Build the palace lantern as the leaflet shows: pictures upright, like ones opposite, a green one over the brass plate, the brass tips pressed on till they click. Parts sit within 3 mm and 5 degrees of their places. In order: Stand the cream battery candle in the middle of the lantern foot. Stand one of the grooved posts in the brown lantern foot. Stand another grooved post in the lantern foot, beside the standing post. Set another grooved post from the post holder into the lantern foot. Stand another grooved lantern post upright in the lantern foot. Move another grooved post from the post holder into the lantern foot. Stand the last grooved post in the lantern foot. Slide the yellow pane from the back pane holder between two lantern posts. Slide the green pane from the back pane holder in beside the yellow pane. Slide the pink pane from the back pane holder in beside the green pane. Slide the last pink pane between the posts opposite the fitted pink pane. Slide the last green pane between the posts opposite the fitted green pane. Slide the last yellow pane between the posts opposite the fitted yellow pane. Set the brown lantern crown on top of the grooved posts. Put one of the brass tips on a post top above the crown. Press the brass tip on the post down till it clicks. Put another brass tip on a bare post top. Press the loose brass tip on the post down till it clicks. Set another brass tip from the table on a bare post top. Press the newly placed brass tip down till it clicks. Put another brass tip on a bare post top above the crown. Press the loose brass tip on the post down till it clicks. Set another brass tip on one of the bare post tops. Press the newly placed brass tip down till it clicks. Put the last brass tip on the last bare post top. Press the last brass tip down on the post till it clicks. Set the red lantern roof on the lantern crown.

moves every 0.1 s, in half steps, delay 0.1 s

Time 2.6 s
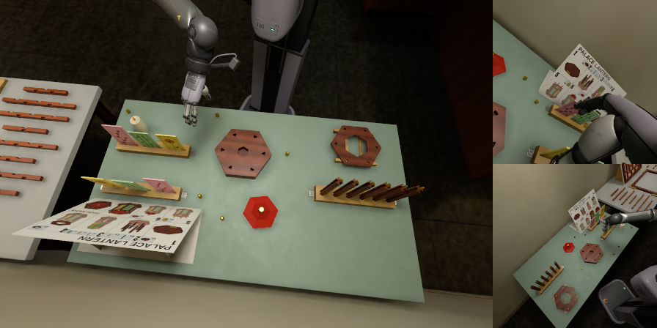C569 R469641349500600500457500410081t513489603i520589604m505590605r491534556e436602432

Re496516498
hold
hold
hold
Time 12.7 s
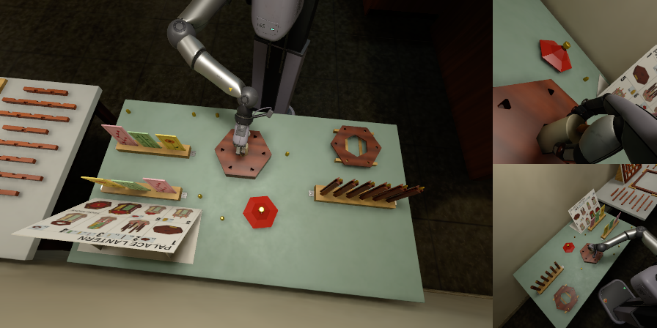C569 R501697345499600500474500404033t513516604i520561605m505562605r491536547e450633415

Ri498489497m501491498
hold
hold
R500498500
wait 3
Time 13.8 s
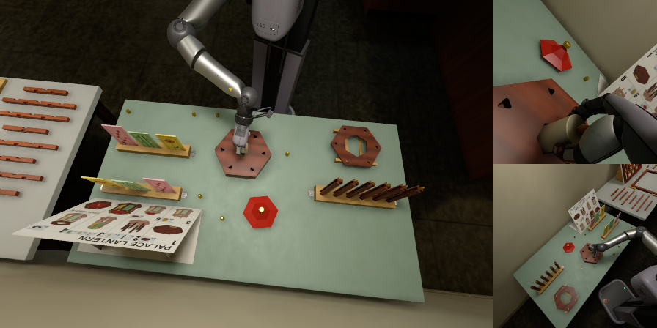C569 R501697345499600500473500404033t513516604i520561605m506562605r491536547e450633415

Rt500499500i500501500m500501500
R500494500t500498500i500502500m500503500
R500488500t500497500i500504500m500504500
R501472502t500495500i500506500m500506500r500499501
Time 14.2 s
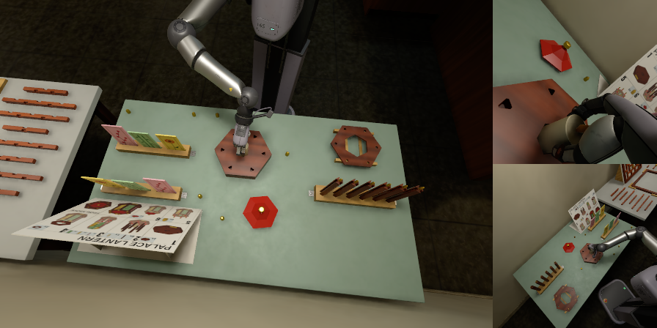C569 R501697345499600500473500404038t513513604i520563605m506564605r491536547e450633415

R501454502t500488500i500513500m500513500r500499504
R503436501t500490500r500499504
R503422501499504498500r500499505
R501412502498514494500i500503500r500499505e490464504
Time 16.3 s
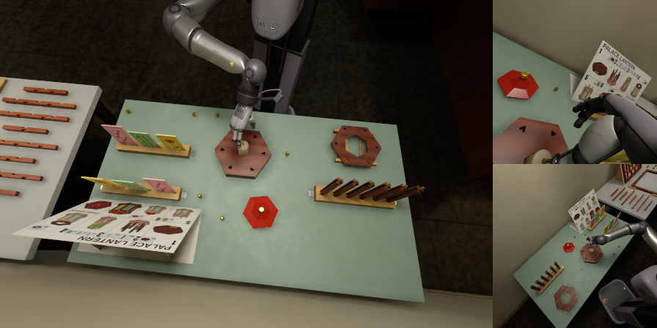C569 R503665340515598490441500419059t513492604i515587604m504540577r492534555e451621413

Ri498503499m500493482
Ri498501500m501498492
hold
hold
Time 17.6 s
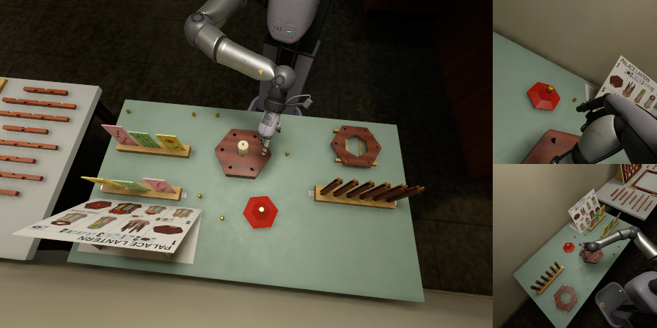C569 R537665332516598491449500414061t513490603i513589604m505536563r492534555e476621401

B488565536
B487569538
B488570539
B488570539
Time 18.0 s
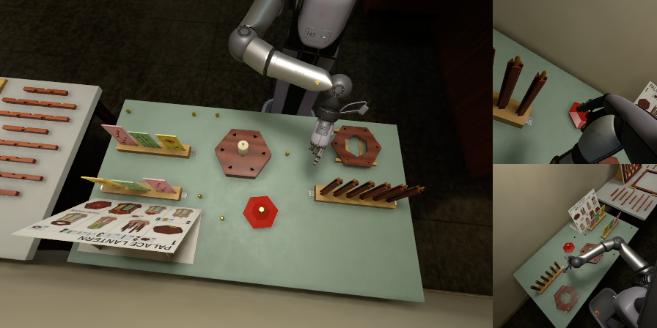C569 R580665326516598493459500409061t513490603i513589604m505536563r492534555e511620388

B488567538
B488563536
B489557533
R499498503499500498500 B491550528
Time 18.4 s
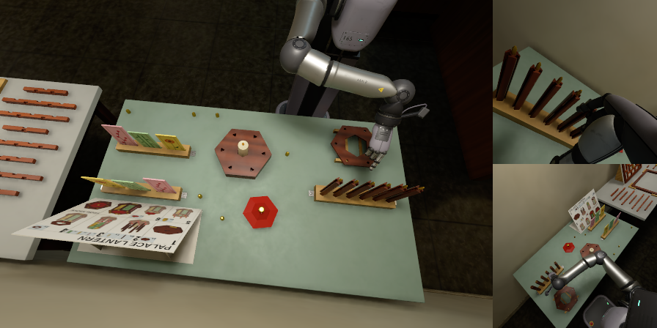C569 R616665324517598494467500406061t513490603i513589604m505536563r492534555e545620379

B493542523
R497498502 B495533518
B497522513
B499511506
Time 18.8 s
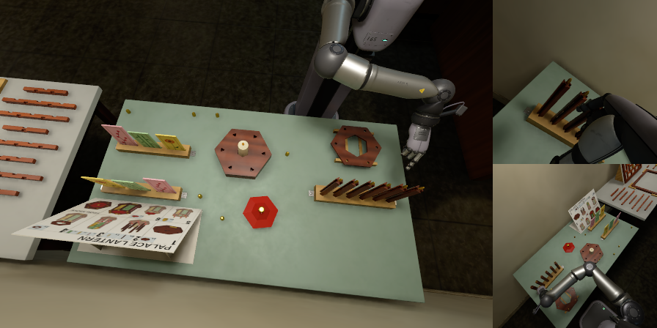C569 R638665325517598495472500404061t513490603i513589604m505536563r492534555e564621376

hold
hold
hold
hold
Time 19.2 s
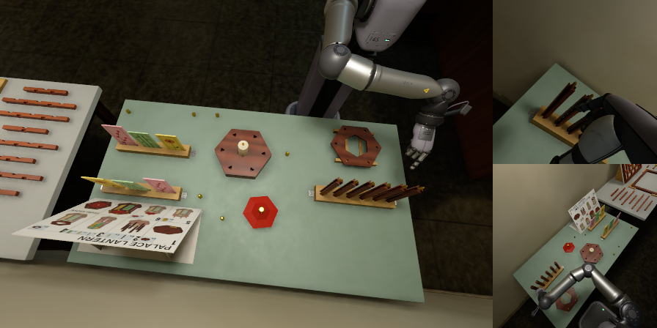C569 R638664325518598495473500404061t513490603i513589604m505536563r492534555e565621376

hold
hold
hold
R501486497499504498500t500504501i500499500
R501474487498510494500t500514501i500491501e506500498
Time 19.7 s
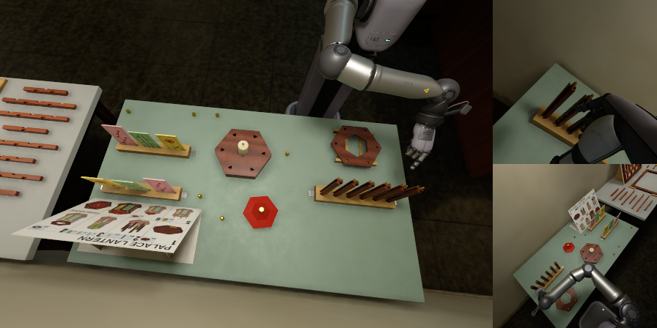C569 R638664325518598495472500404059t513490603i513588604m505536563r492534555e565620376

R503470460496518490500t500515501i500487501e518500495
R504476431494526487500t500512500i500485501e527502494
R504480405492532484500t500511500i500487500e546504490
R504486391491536482500t500506500i500493500m500500499e555508489
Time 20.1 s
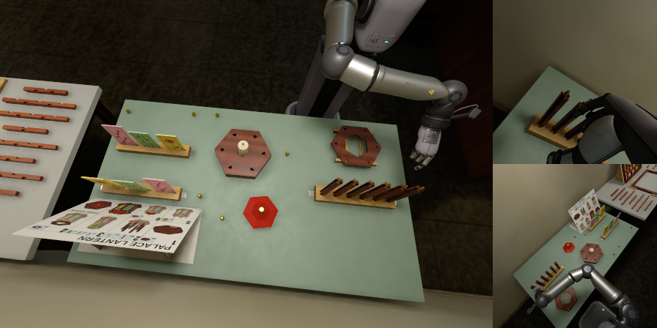C569 R639660316523597490461500408034t513507605i513571605m505536563r492534555e569620375

R503492389489536483500t500504500
R504500398489534483500t500504500i500496500
R503514427490528488500t501512499i501487499m500500498r500500498
R504524457492520491500t500502500i500497500m500500501r500500501
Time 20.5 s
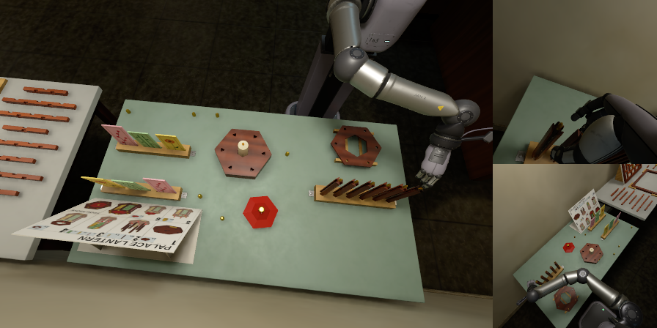C569 R639660300529594481445500417023t513515605i513564605m505536562r492534555e578622373

R501522483t499497500i499503500m500500501r500500501
Rt499495500
R500504500
Rt500499500
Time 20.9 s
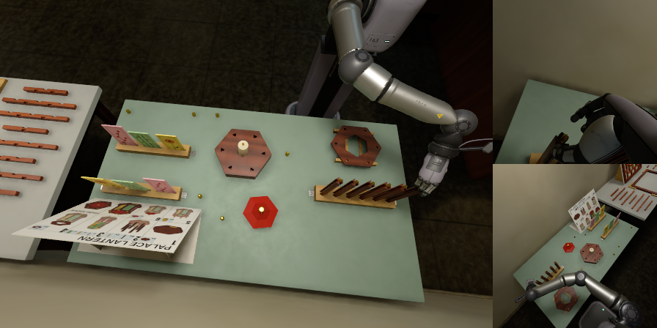C569 R639663297530593478441500419026t512513604i513566605m505536562r492534556e580623373

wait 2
R501510502t500506500i500495500
R502524503
R502538503i500495500
R501546502t500504500i500496500e503530501
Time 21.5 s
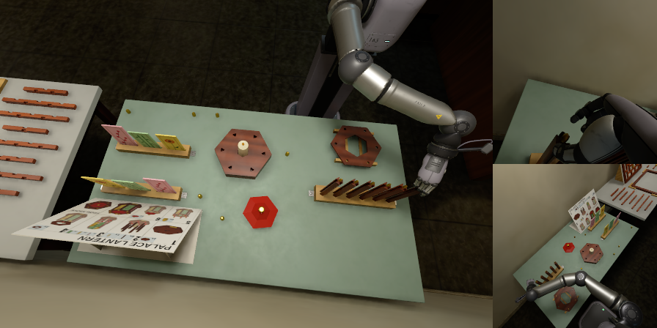C569 R640665297530593478441500419020t512517605i513562605m505536562r492534556e580624373

R501546502t500504500i500496500
R501540502t500504500i500496500
R501526502t500504500i500496500
Rt500504500i500496500
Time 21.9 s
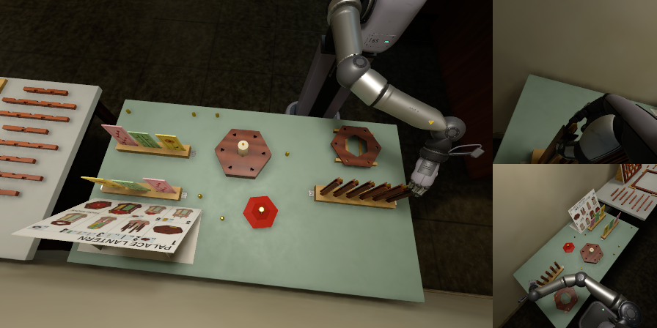C569 R640672297530593478441500419013t513522605i513558605m505536562r492534556e581628374

Rt500504500i500495500
Rt500504500i500495500
Rt500502499i500497499
R501496502t500507498i501494498m500500498r500500498
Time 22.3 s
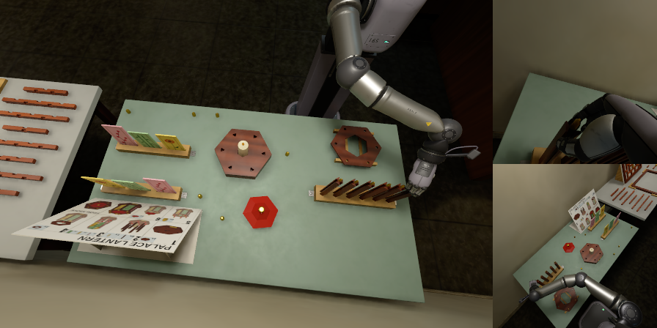C569 R640673297530593477441500419010t513523605i513555606m505536562r492534556e581629374

R501484502t501511497i502490497m500500497
R501466502t501511497r500500497
R501448502t501512497i501489497m500500497
R499434503r500500498
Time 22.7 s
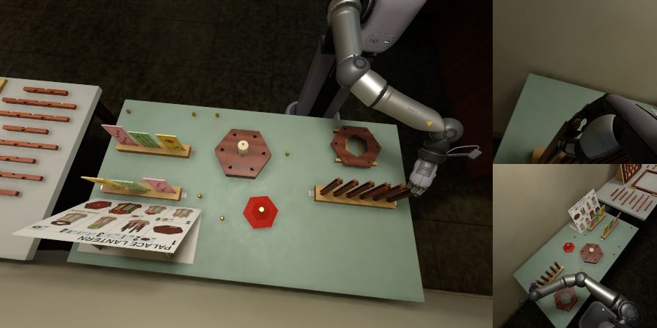C569 R640669297530593478441500419008t513525604i513554605m505536559r492534553e581627374

R499412503m500500497r500500498
R501392502r500500498e503452501
R501370502e506444501
R502356503t501511497m500500498r500500498e512438504
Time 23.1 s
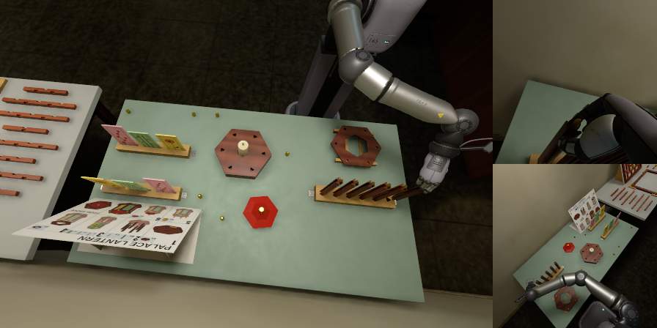C569 R639655297530593477441500419008t513525604i513554605m505537556r492534550e581620373

R502348503500498500500e518430505
R502348503e525426510
R501346502m500501498r500501498e533424515
R498348504e538426519
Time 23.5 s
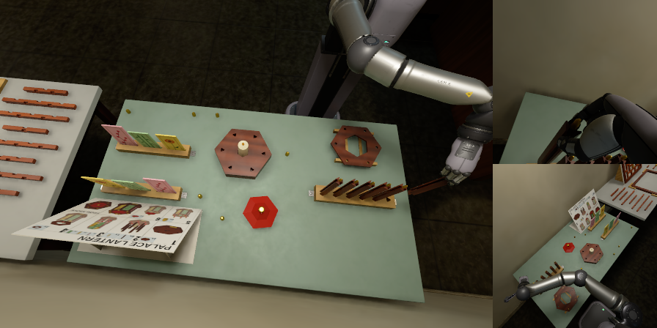C569 R640631297530593478441500419008t513525604i513554605m505537554r492534549e584608375

R479362511
R454384520
R415430530r500501499
R386474537e375504508
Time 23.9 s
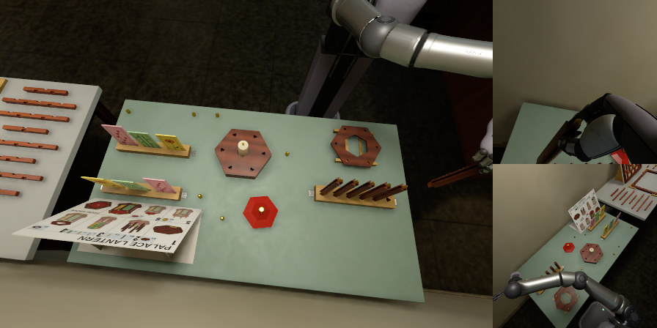C569 R636613298530593478441500419009t513525604i513554605m505538553r492535547e583599377

R366508543
R358524545
R356528546e354538536
R360528549
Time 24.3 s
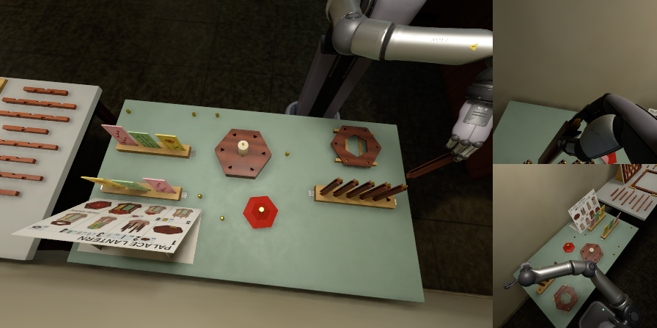C569 R615614304530593477441499419009t513525604i513554605m505538553r492536547e559603380

R360528549
R359528547
R359530547e391536571
R361530546e400538578
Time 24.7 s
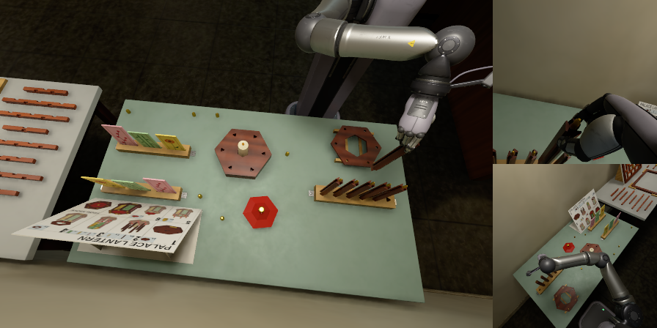C569 R590619312530593477441499419009t513525604i513554605m505538553r492536547e540608390

R362528548e407538585
R361528546e416530591
R361528546e424532596
R361528546t500509497i501491497m500500499
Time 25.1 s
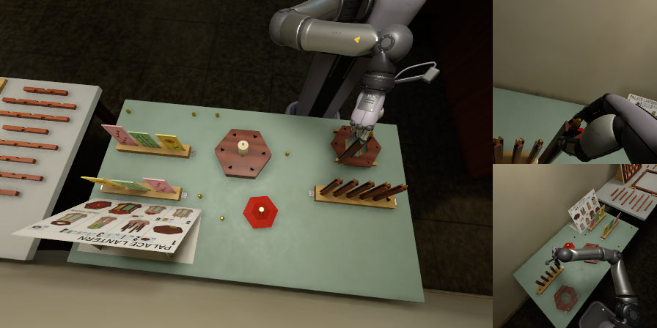C569 R571623318530593478442500419009t513525604i513554605m505538553r492536546e526614404

R361528546t500510497i502489497
R359528547t500511497
R361528546t501511497
R361528546t501510497i501490497
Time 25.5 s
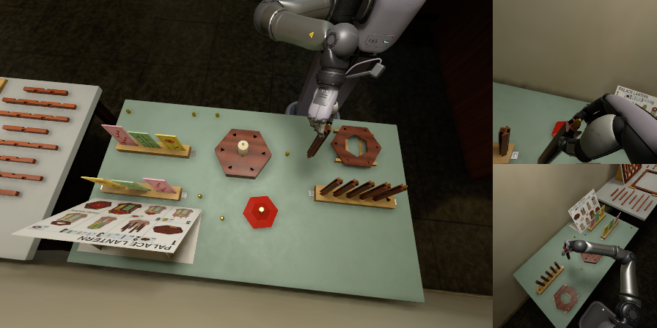C569 R548628325530593478442500419009t512525604i513554605m505538552r492536547e517617419

R361526546t501511497i501489497
R359526547
R359528547i502489497
R359528547t501510497i502490497
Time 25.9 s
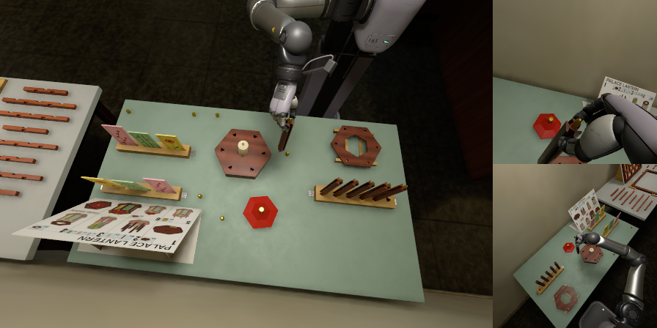C569 R526632333530593478442500419009t512525604i513554605m505537552r492536547e514619433

R360528544t501511497i502489497
R360528544
R360528544
R361530546
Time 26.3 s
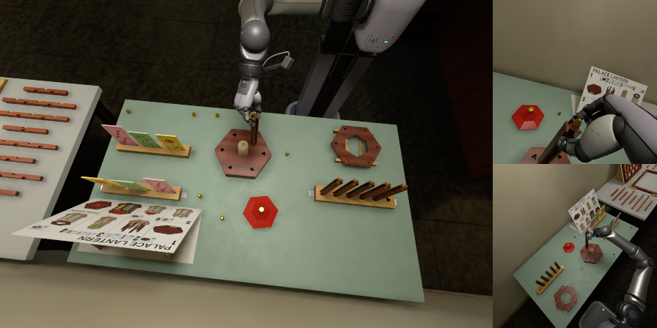C569 R501638340531593478442500419009t512525604i513554605m505537552r492536546e513620440

R369544543
R383560539
R417586527
R453602516
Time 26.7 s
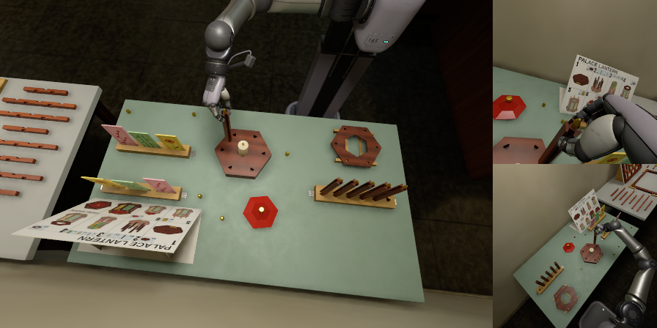C569 R483645346531593478442500419009t512525604i513554605m505537552r492536546e513621442

R481598507
R495580503t502509498i501491497
R501552502t502505499i501494498m500500501r500500501
R503532501t501504499i500495499m500500502r500500502
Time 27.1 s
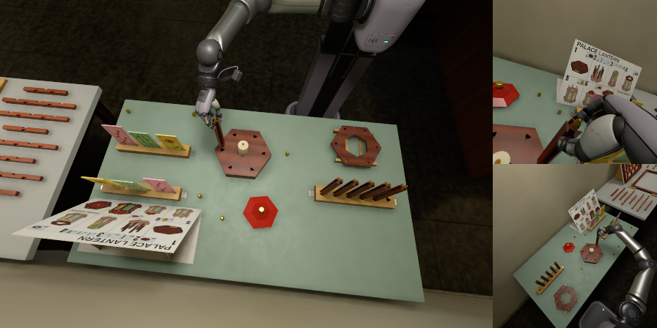C569 R479659347530593478442500419009t513524604i513554605m505537552r492536547e513622443

R503518501t500505499i500496499m500500503
R503512501r500499502
Ri501495499
R503502501500498500500
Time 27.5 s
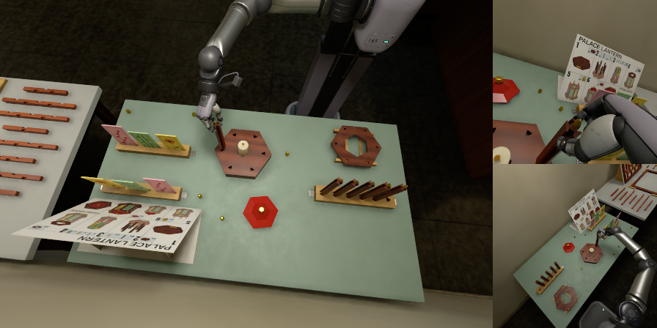C569 R479663347530593478442500419010t513524604i513555605m505537555r492535549e513622443

hold
hold
hold
hold
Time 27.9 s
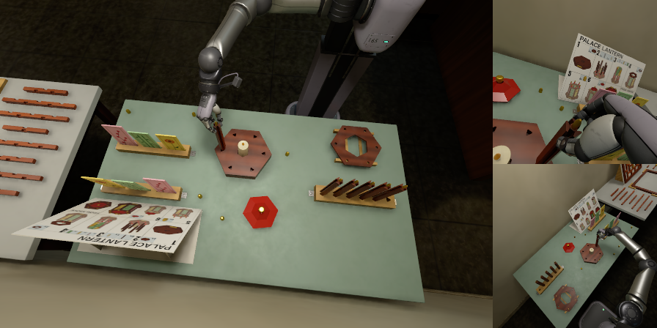C569 R479663347531593478442500418010t513524604i513555605m505537555r492535549e513622443

hold
R501500502
R499504503498498501500
R498506504
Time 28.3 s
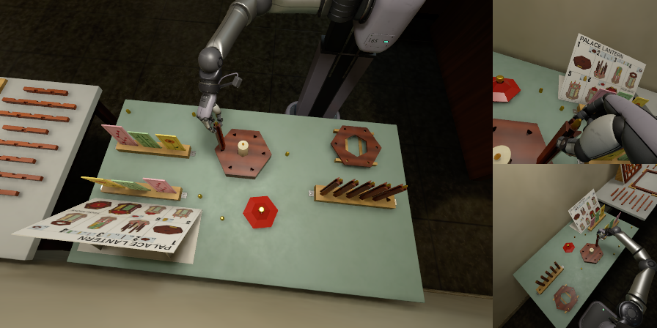C569 R479664347531593478442500418010t513524604i513555605m505537555r492535549e513622443

R498506504
R498504504498498501500
R499506503
R501508502
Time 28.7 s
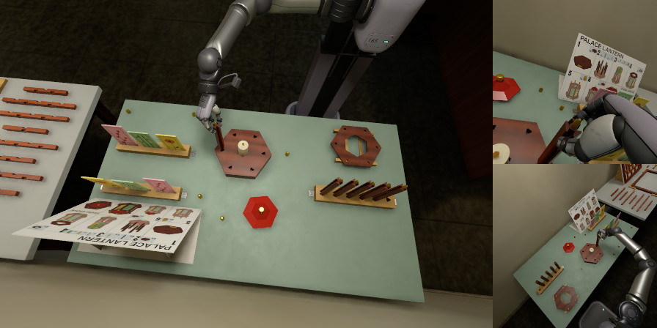C569 R478665348530593478443499418010t513524604i513555605m505537555r492535549e513623443

R502512499
R503514498501500502500
R504514500502500503500
R506516498m500500501
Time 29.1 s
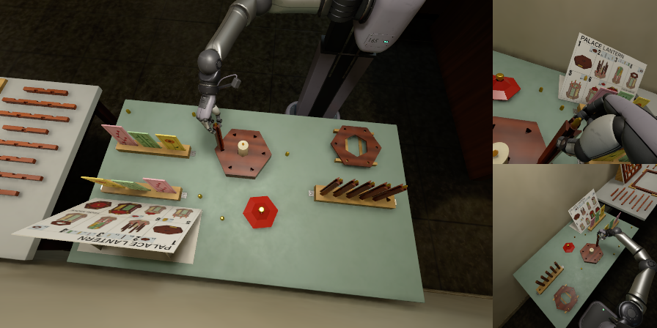C569 R478667348530593478444499417009t513524604i513555605m505537555r492535549e513623443

R506516498502500503500t501506498i501493498
R505516497t501507498i501492498m500500499
R502498499500500500500t500508498i501491497r500501499
R500494500t500509498i501491497m500500498r500501498
